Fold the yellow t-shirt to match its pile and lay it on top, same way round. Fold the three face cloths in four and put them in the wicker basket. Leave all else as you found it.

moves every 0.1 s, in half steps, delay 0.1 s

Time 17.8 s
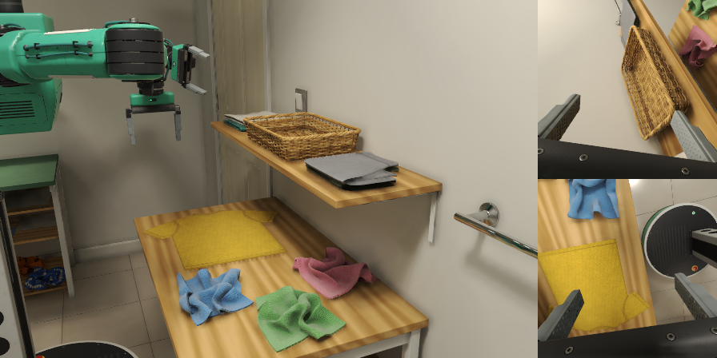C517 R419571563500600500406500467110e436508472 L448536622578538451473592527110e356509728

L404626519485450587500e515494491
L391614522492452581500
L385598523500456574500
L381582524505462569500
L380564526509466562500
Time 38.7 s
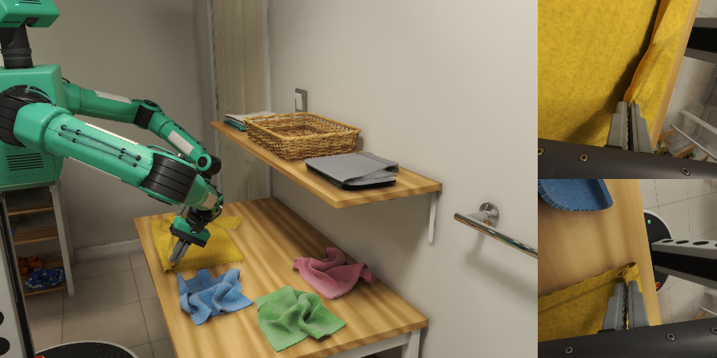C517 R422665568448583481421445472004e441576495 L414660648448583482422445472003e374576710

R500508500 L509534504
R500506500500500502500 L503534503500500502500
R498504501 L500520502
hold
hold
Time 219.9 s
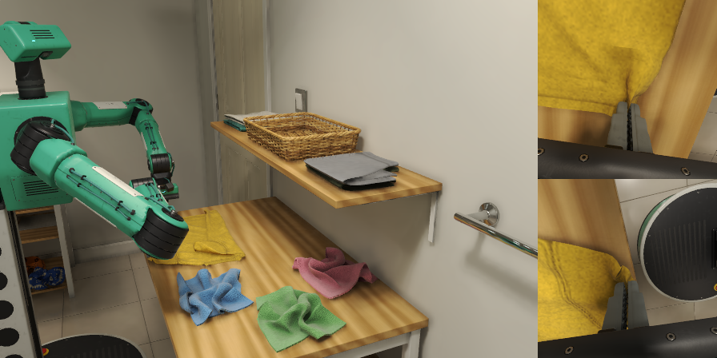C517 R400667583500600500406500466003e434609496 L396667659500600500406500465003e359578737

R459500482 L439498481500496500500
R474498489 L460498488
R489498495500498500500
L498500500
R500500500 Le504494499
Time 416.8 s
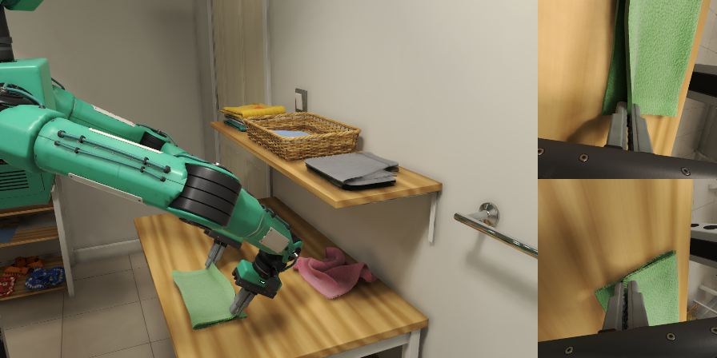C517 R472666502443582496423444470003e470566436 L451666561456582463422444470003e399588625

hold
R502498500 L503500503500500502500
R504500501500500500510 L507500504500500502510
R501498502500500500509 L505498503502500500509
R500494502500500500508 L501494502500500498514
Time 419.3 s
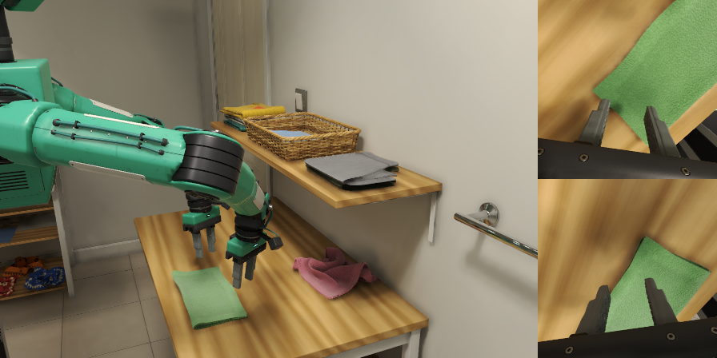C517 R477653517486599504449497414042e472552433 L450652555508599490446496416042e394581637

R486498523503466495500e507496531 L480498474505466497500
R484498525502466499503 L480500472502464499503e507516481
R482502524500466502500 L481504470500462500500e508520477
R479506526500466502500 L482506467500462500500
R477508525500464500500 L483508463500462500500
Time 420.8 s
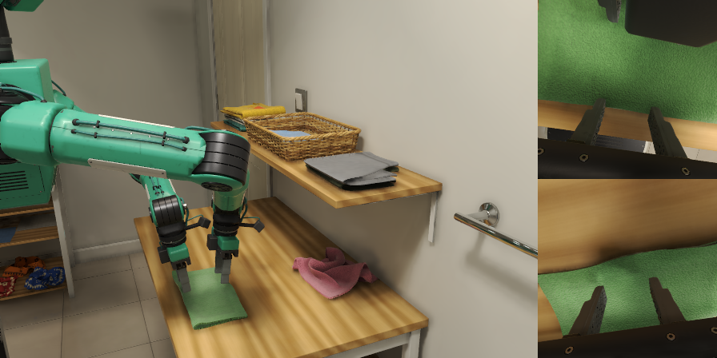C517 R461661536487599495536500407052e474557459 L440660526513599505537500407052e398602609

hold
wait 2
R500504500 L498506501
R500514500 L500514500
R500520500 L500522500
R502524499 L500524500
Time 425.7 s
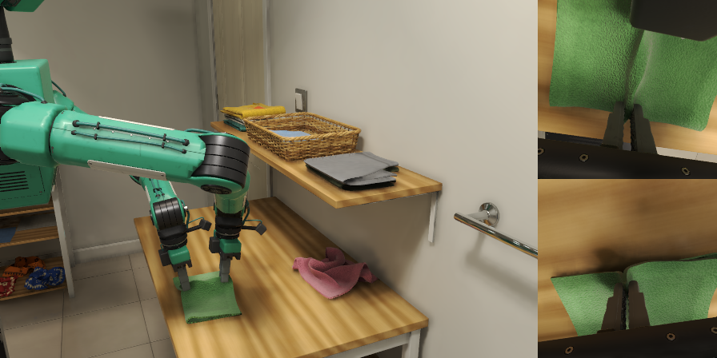C517 R463662536487599495537500407005e474558459 L441661526513599505536500407009e398602609

R498486500 L498486500
hold
hold
hold
R500480502 L498480501
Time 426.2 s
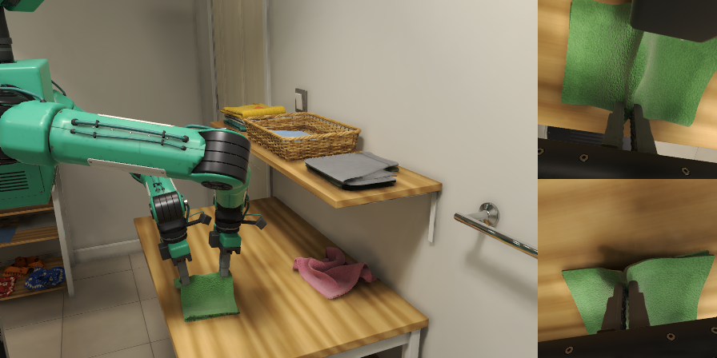C517 R463659536487599494536500407005e474556458 L441658526513599505536500407009e399601609

R498460501 L498460501
R498444501e504466491 L498444500e515476506
R498436501e504460491 L498436500e519472505
R498432501e505460489 L498432500e519474505
R498434500e503464488 L498434501e518478502
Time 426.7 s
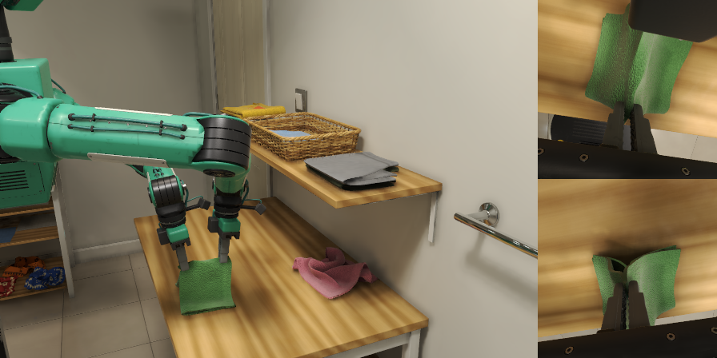C517 R463647536487599495536500407005e475549456 L441646526513599505536500407009e401597611

R498440500500500500500e502468490 L498442500e516480502
R498452501 L498452500
R498472501 L498472500
hold
R498498500
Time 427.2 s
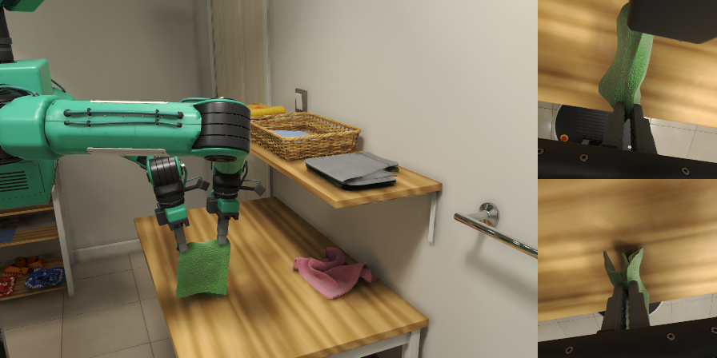C517 R463635536487599495537500407005e476542454 L441634526513599505536500407009e405593611

hold
hold
hold
hold
hold
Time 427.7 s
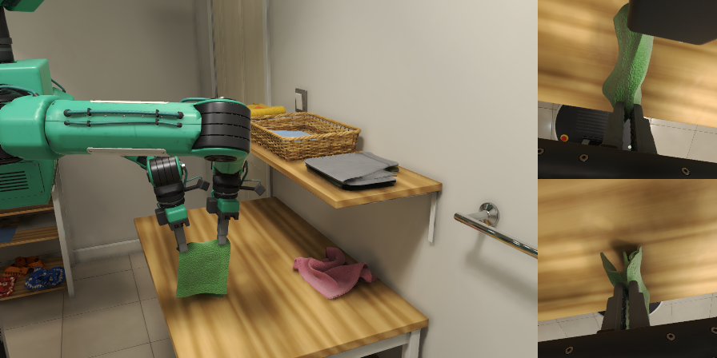C517 R463635536487599495537500407005e476542454 L441634526513599505536500407009e405593611

hold
hold
hold
hold
hold
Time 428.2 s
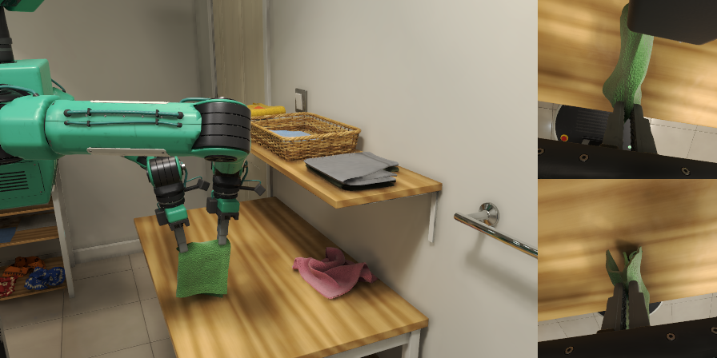C517 R463635536487599495537500407005e476542454 L441634526513599505536500407009e405593611

hold
hold
hold
hold
hold
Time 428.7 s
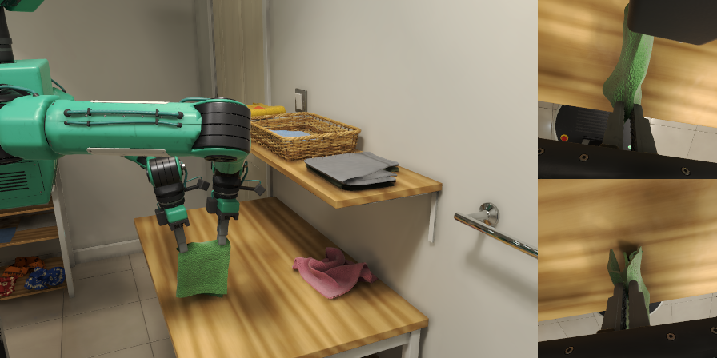C517 R463635536487599495537500407005e476542454 L441634526513599505536500407009e405593611

hold
hold
hold
hold
hold
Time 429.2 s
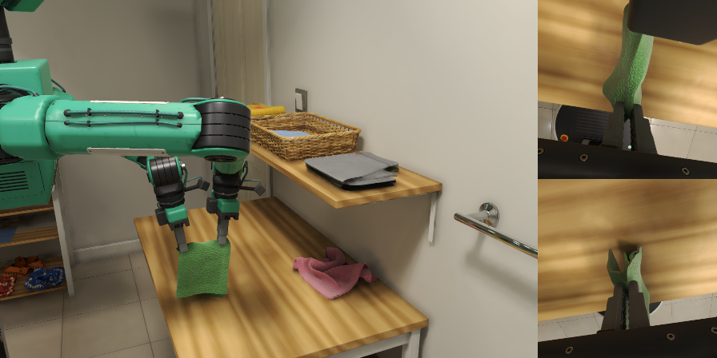C517 R463635536487599495537500407005e476542454 L441634526513599505536500407009e405593611

hold
hold
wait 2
R498498501500500500513
hold
R498498501500500500526
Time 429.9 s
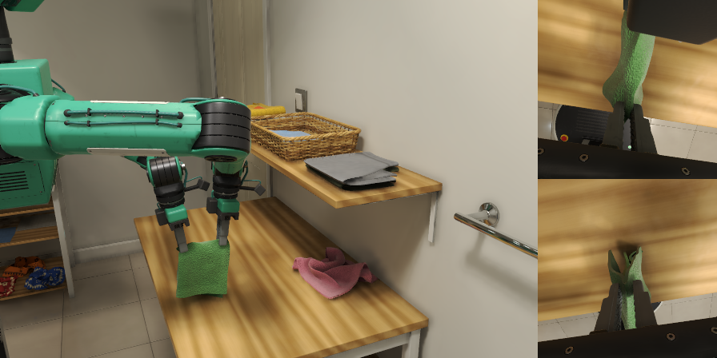C517 R463635536487599495537500407018e476542454 L441634526513599505536500407009e405593611

R498500500
R498502500
hold
hold
hold
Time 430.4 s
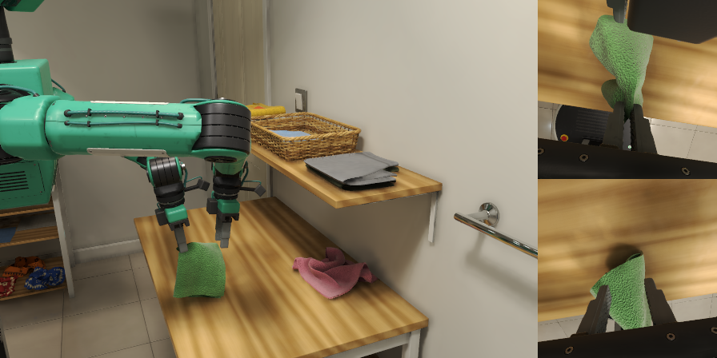C517 R463635536487599495537500407041e476542454 L441634526513599505536500407009e405593611

hold
hold
hold
hold
hold
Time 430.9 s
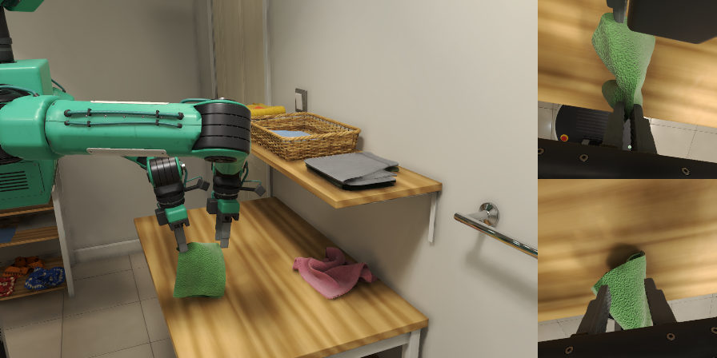C517 R463635536487599495537500407041e476542454 L441634526513599505536500407009e405593611

hold
hold
hold
hold
hold
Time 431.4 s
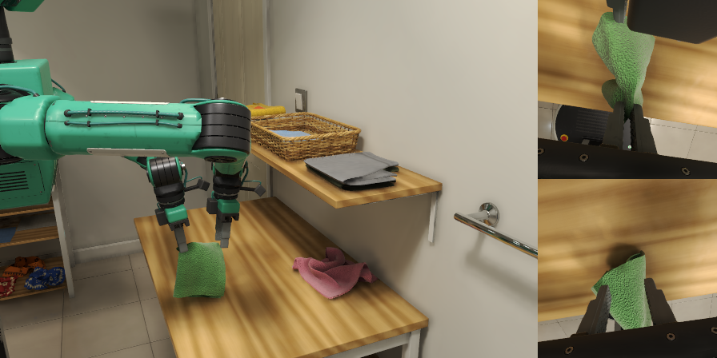C517 R463635536487599495537500407041e476542454 L441634526513599505536500407009e405593611

hold
hold
hold
hold
hold
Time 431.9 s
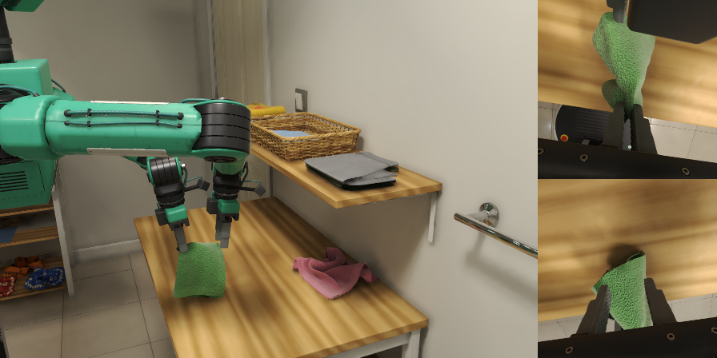C517 R463635536487599495537500407041e476542454 L441634526513599505536500407009e405593611

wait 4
R494494509497486503504
R490490516496474509508
R487490519493470511500
R485492519493468511504
R483494518493468511500e498502543
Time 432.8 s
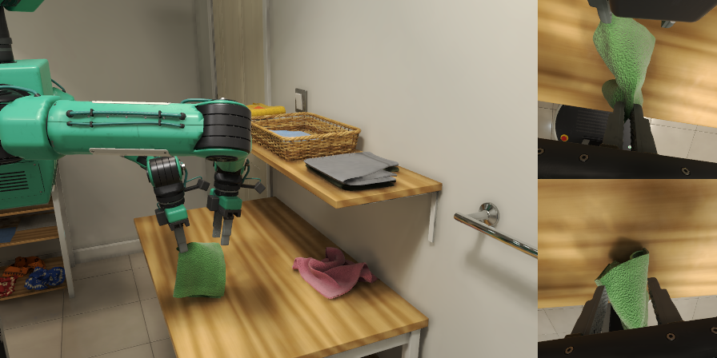C517 R462634538483598490550499413049e476543458 L441634526513599505536500407009e405593611

R485496519493468511503
R485498519491470510500
R483502518490470508500
R481506518488470507500 L498498501
R479510517488468507504
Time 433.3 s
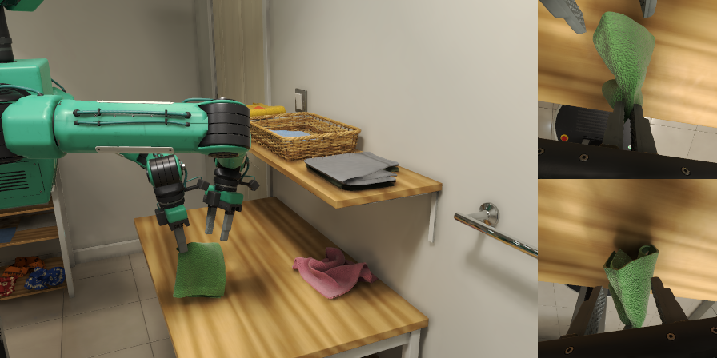C517 R458634543479595477573500432056e475544470 L441634526513599505536500407009e405593611

R479514517490468508500
R480516516490472508500e485518552
R485512509493482504500e489512534
R493504502498494501500e496500517
Re500500502
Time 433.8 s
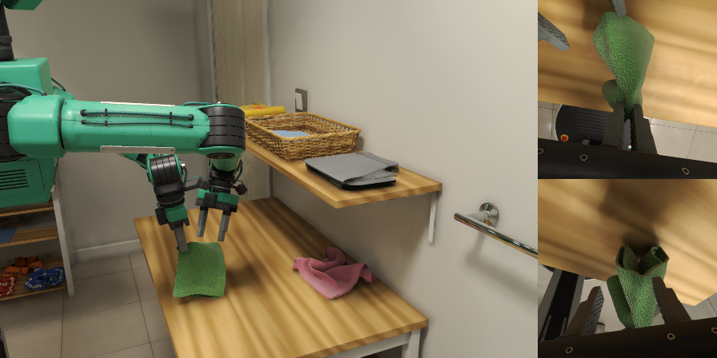C517 R453637548480591463588500452060e472548483 L441634526513599505536500407009e405592611

hold
hold
R498498500
hold
hold
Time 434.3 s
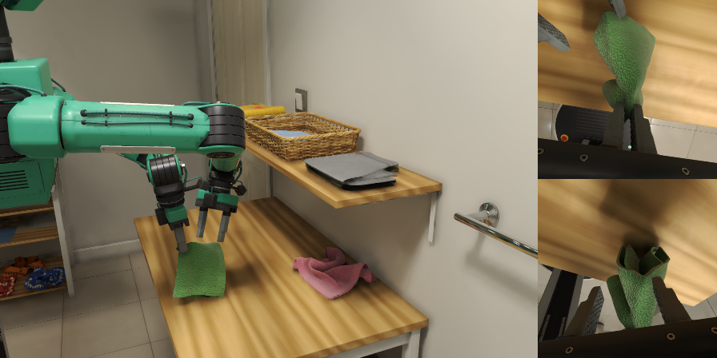C517 R453638547480591463588500452060e472548483 L441634526513599505536500407009e405592611

hold
hold
hold
hold
hold
hold
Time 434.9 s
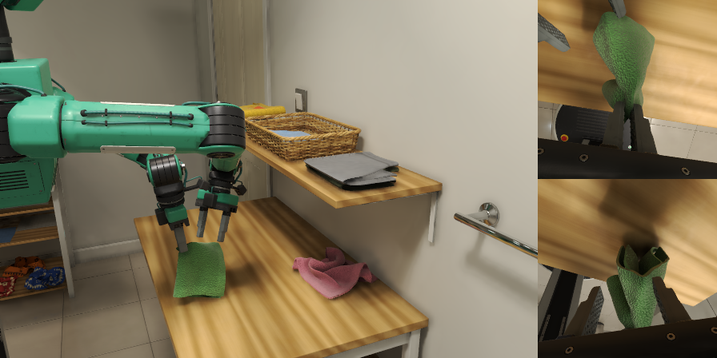C517 R453638547480591463588500452060e472548483 L441634526513599505536500407009e405592611

hold
R501486494500500500505
R503476488500502500506
R504480484495512503500
R504494483490522508500
R506500483488528507500
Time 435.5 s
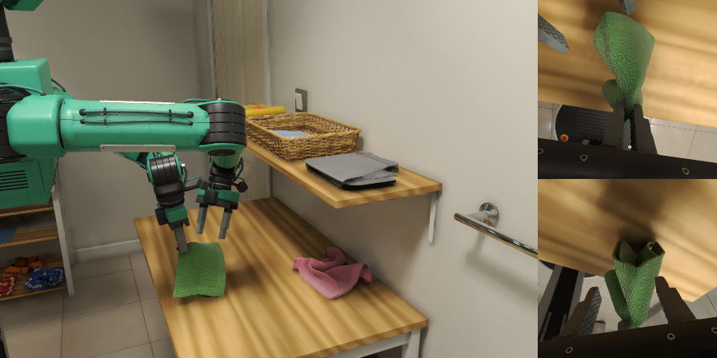C517 R454634546478590462586500449066e473546481 L441634526513599505536500407009e405592611

R504502484490526508500
R497508487495516505500
R491518487e500510500
R485526486
R484528488500500500497
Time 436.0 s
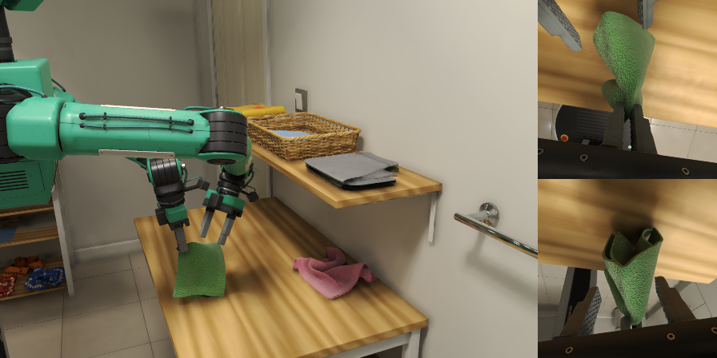C517 R455637542466586461576500435066e473550478 L441634526513599505536500407009e405593611

R487530486
R489526487
R492514492
hold
hold
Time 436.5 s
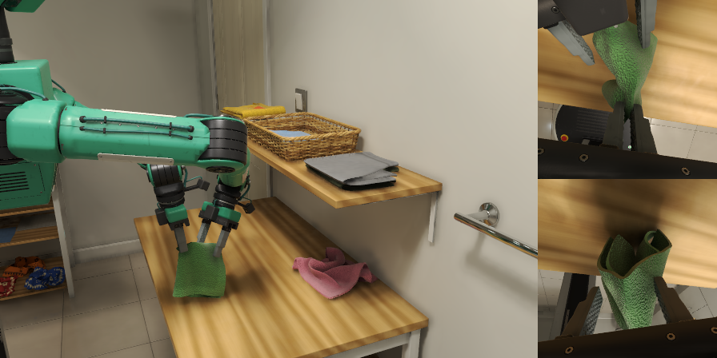C517 R452644539466586461576500435063e473554477 L441634526513599505536500407009e405593611

hold
hold
hold
R498498500500500498485
hold
hold
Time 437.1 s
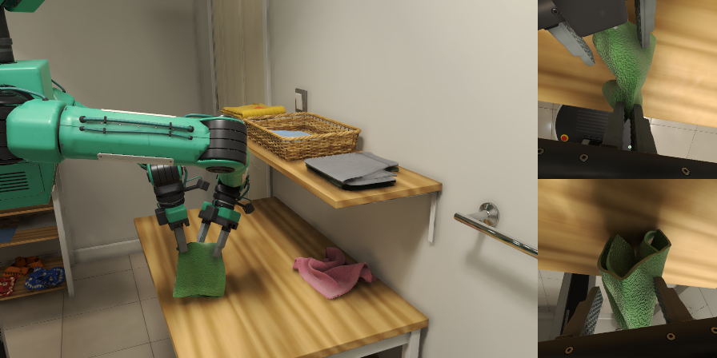C517 R452644539466586461576500435053e473553476 L441634526513599505536500407009e405593611

hold
R498500500500500500490
R498500500500500500490
R498498500500500500496
hold
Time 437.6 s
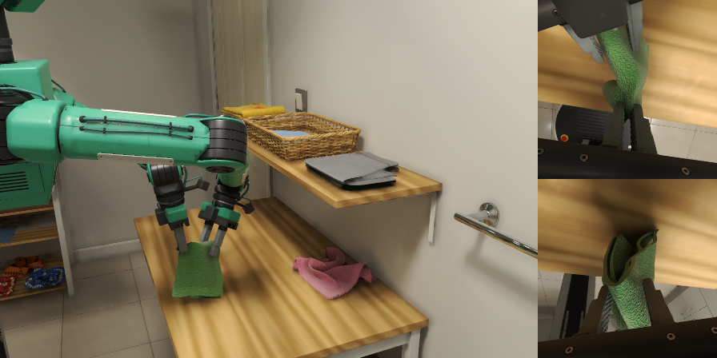C517 R452644539467586461576500435038e473553476 L441634526513599505536500407009e405593611

hold
hold
R498498500500500500490
R498498500500500500490
R498498500500500500497
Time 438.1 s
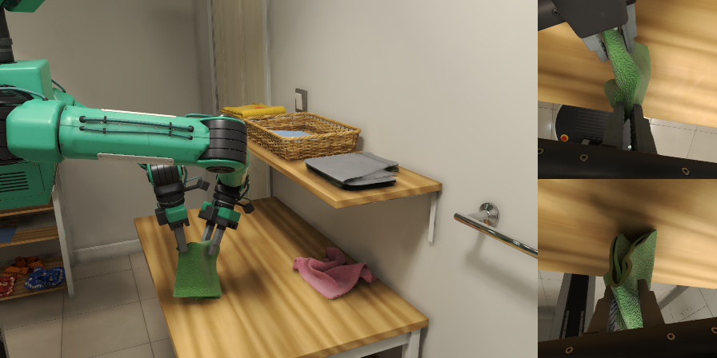C517 R452644539467586461576500435024e473553476 L441634526513599505536500407009e405593611

hold
hold
hold
R498500500500500500490
hold
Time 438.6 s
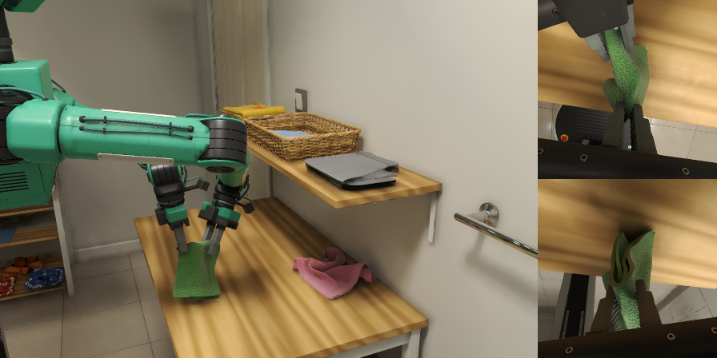C517 R452644539466586461576500435021e473553476 L441634526513599505536500407009e405593611

R498498500500500500493
R498498501500500500493
R498498501500500500495
R498498500500500500495
R498498500500500500495
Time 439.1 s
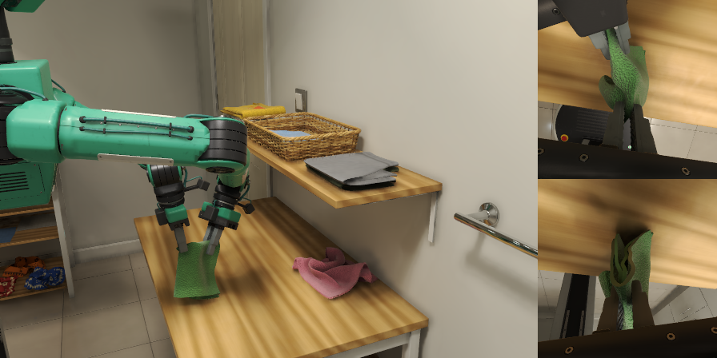C517 R452644539466586461576500435011e473554476 L441634526513599505536500407009e405593611

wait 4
R501488494504510493500 L496496499500498500500
R506480491510520486500 L494494499500496500500
R509474488512524484500e511468455 L495490497500496500500
R507472487512524484500 L497486497500496500500
R506470491512526484500 L498482500500496500500
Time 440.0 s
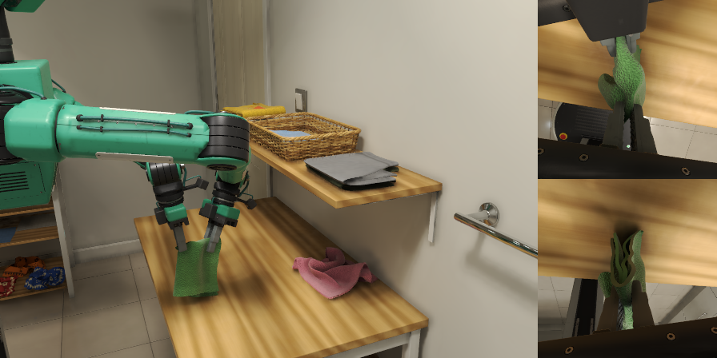C517 R453641537469590470568499427011e474549470 L440633526513599505538500408009e405593611

R506468493512526486500 L498480501500496500500
R507466496510526486500 L498478501500494500500e510484500
R505466497510526486500 L498476500e516474504
R502464499509526488500 L496474501502502500500e517468506
R502462499506528491500 L495472503502510500500e516466510
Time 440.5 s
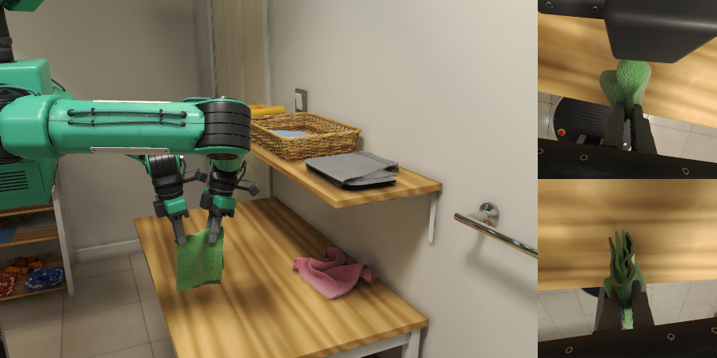C517 R455632535477596486549499413011e476542458 L440628526512599505542500409009e407590611

R500458500503530495500 L494466509500520500500e512464517
R498456500502532499500 L494460515500526500500e508462525
R498452501502532500500 L493452521502530500500e514440534
R498450501502532500500 L490448524502532500500e513430538
R498448501502532500500 L491446529502532500500e505442538
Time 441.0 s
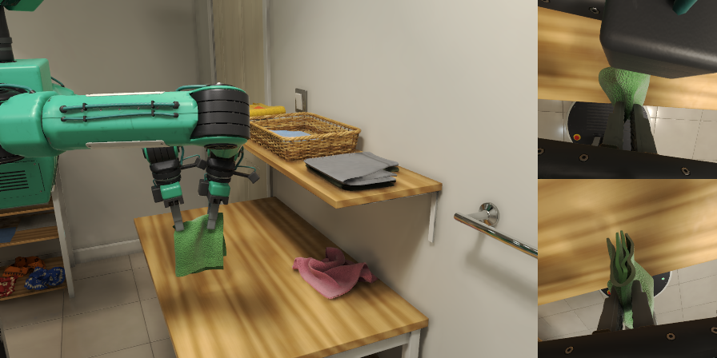C517 R456622535478598495523501403011e476535450 L439619528513599504524501403009e411578616

R498448501502532500500 L491446529500532500500e496458534
R497448503502530500500 L491446527502532500500e496460532
R497448505502530500500 L492448525502532500500
R497448505502532500500 L496448526502532499500
R494446507502532500500 L497446528502530499500
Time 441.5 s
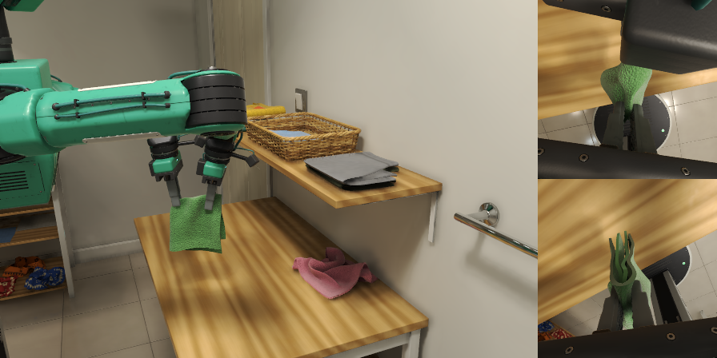C517 R456608536478597503495502400011e475528444 L437605536514599501495502400009e411565625

R494446509502532499500e494470490 L497446530502530499500
R493444511502532499500e494468492 L497446530502532500500
R493442511502532500500e493466488 L498444533504532499500
R491444510504530501500e492468492 L500444533504532499500e485444533
R491442510504530499500 L502442532502532499500e483428535
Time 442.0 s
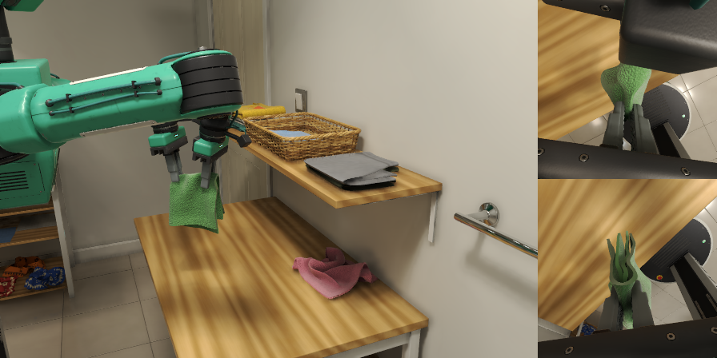C517 R455594538481597512466505406011e473519440 L437591544515599500467505406009e409555632

R493440513502532499500 L502440532502530499500e479438536
R495440513502530499500 L504440532502530499500
R496438516503526497500 L506438534505528497500
R498436518505526497500 L507438537505526497500
R499432520505526495500 L512434536503524495500
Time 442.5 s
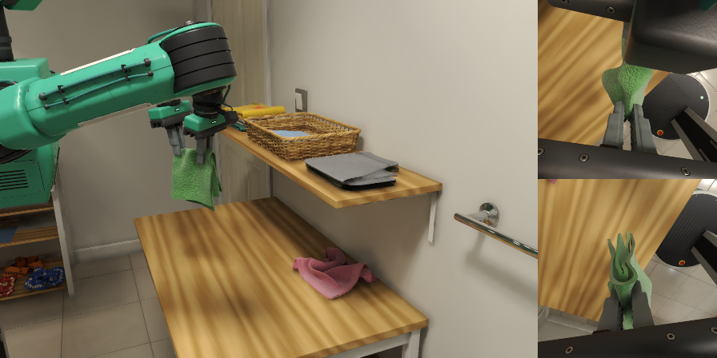C517 R454579541486597519443508418010e470510439 L439575552516599498443508418009e404541640

R502432525505524495500 L514432536503524495500e475460525
R503430528503524495500e486458515 L515430539505524495500e469436523
R505430528505524497500e485456519 L518430542505524495500e468440519
R507430529505526495500 L519432540505526495500e475462518
R511432530505526495500 L524434537505526495500
